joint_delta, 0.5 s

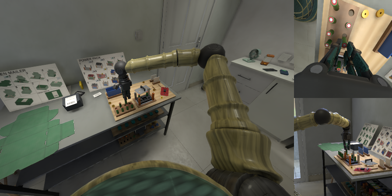R joints 108 31 71 104 103 77 -34, 719 -31 117, 0 0 -100, 98 22 1, 17. Torso joints 563. Camera 131 -23 618, 71 -21 -67, -28 -96 0

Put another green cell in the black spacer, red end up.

R526580507476518548400483
